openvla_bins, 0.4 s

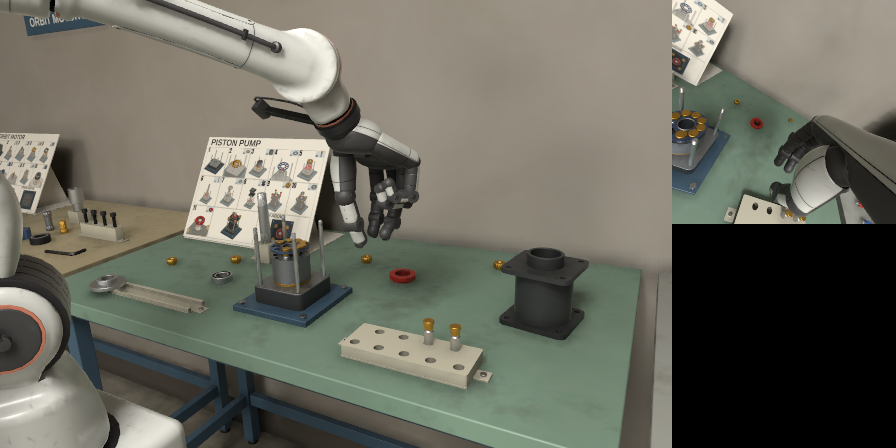R 54 11 840, 7 96 29, 68 -25 69, 26, tips 21 43 176, 34 90 178, 8 90 178, -14 57 94, -30 55 84. Base. Camera 432, -5 -96 -28

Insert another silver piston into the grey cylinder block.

168 157 96 125 81 114 49 128 128 128 128 128 128 128 128 128 128 128 128 128 128 128 128 128 128
